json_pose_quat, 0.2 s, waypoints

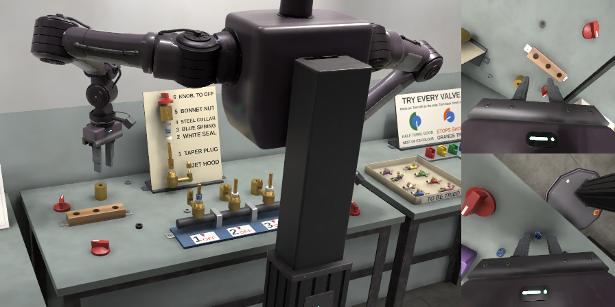R 196 -253 14, 0 0 -100, -70 72 0, 33. L 442 326 155, 0 0 -100, -55 83 0, 37. Base. Camera -1121 741 896, 82 -42 -40, -43 -90 6
{"right": {"position": [0.196, -0.253, 0.014], "rotation": [0.001, -0.376, 0.927, -0.001], "gripper": 0.033}, "left": {"position": [0.442, 0.326, 0.155], "rotation": [0.000, -0.290, 0.957, -0.001], "gripper": 0.037}, "base": [0.000, 0.000, 0.000]}

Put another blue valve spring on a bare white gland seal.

{"right": {"rotation": [0.002, -0.376, 0.926, -0.001], "gripper": 0.013}}
